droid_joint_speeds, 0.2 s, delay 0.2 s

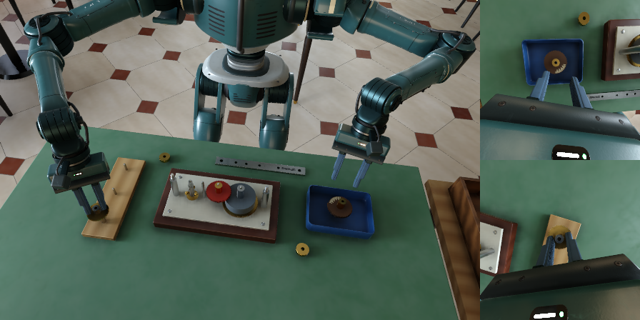R joints 78 49 -83 83 -99 68 4, 583 -274 930, 28 15 -95, 49 -87 1, 22. L joints 64 71 -65 119 -106 78 31, 444 296 969, 30 -9 -95, -27 -96 0, 41. Torso joints 414. Base. Camera 924 87 1586, -62 -6 -78, -13 99 3

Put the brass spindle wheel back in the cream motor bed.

[0.00, 0.00, 0.00, 0.00, 0.00, 0.00, 0.00, 1.00, 0.00, 0.00, 0.00, 0.00, 0.00, 0.00, 0.00, 0.60, 0.000, 0.000, 0.000, 0.00]
